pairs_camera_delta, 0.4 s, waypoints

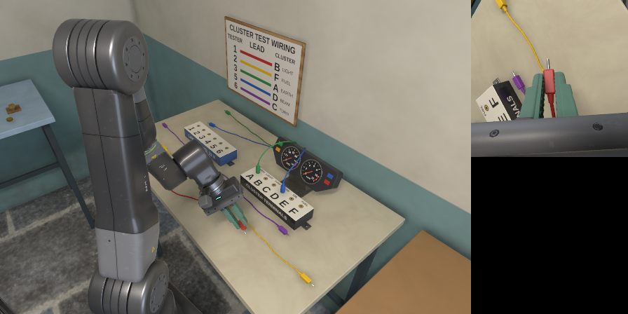R 13 176 853, 53 78 34, -85 47 23, 11. Base. Camera 761, -2 -78 -62

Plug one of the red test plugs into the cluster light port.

position x=+18 y=-65 z=+54 rotation rx=+28.6 ry=+20.1 rz=+3.7 grip=-11 | base forward=+0 left=+0 turn_left=+0.0
